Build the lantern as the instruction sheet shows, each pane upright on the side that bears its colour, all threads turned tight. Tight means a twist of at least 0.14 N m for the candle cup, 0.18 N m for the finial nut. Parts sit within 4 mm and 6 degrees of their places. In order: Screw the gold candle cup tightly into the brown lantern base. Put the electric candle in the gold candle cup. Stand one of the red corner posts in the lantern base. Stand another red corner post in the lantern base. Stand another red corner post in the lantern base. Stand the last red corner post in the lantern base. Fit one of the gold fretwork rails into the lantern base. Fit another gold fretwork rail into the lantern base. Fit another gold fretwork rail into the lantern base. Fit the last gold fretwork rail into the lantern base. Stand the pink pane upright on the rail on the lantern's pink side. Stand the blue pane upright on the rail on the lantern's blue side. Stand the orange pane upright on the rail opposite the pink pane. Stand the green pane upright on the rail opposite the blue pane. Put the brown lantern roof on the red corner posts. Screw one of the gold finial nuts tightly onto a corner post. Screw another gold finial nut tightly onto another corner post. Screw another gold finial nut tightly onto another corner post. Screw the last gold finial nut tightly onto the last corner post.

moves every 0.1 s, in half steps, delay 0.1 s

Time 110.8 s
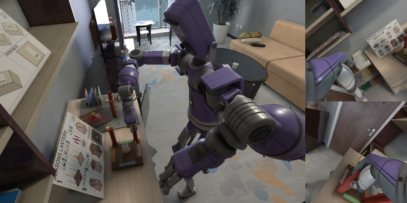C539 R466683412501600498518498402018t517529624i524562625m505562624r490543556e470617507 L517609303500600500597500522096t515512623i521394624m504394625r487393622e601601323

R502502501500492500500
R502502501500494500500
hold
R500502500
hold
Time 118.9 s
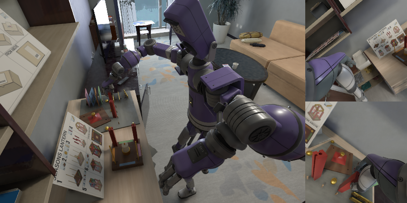C539 R409687504500600500403500475022t515525625i524561626m507563625r490540566e494614545 L517609303500600500597500522096t515512623i521394624m504394625r487393622e601600323

Rt501511498i499494499m500497499r500500499
Rt502523494i498489497m499494497r500500497
Rt503530490i497486495m499491495
Ri497486494m499489494r500500497
Ri498484494m499488494r500500497
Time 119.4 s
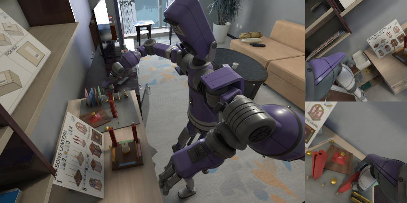C539 R409687504500600500403500475018t515528624i523561625m506562625r490540563e494614545 L517609303500600500597500522096t515512623i521394624m504394625r487393622e601600323

hold
Rm500488495r500500497
hold
Rr500501497
hold
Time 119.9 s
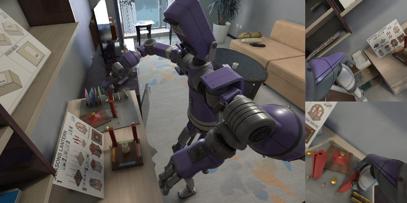C539 R409687504500600500403500475018t515528624i525560625m507562625r490541558e494614545 L517609303500600500597500522096t515512623i521394624m504394625r487393622e601600323

R500498500
R500492500r500501498
R500482500
R500468500e503484504
R500462500
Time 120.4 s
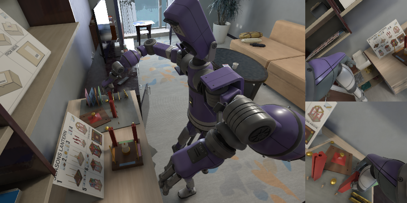C539 R409684504500600500403500475018t515528624i525560625m507562625r490542556e495612546 L517609303500600500597500522096t515512623i521394624m504394625r487393622e601600323

R500466500
R500478500
R500488500
hold
hold
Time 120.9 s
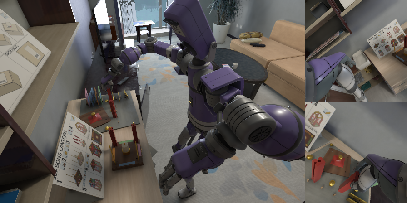C539 R409678504500600500403500475018t515528624i525560625m507562625r490542556e495610547 L517609303500600500597500522096t515512623i521394624m504394625r487393622e601600323

hold
R500484500
R500462500
R500430500
R502408496t505528490i496484494r500501500
R508396484
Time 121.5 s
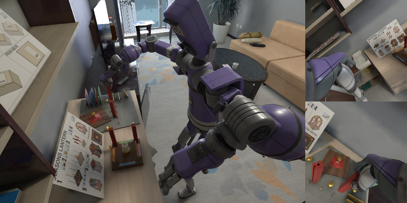C539 R409668504500600500403500475018t515528624i525560625m507562625r490542556e497607548 L517609303500600500597500522096t515512623i521394624m504394625r487393622e601600323

R514394471e503464499
R522404451500502500500
R533420434
R541438418500504500500
R545456406
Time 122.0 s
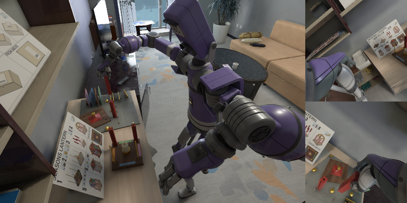C539 R415644493499600500403499476018t515528624i525560626m507562625r490543556e496600546 L517609303500600500597500522096t515512623i521394624m504394625r487393622e601601323

R548470399499504497500e473470469
R550476395499504497500e470468462
R548480399500504500500e468468457
R551484398e464470451
R550482400498504499500e463470444
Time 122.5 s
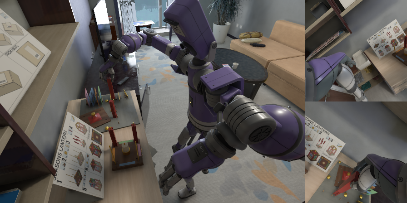C539 R428636466500600500402500480018t515528624i525560626m507562625r490543556e488591536 L517609303500600500597500522096t515512623i521394624m504394625r487393622e601600323

R550482400498504499500e463466435
R549478397e465462427
R549482397501504498500i496483493m499489495e466464420
R550480395498504499500e471464411
R550480400498504499500e478464406
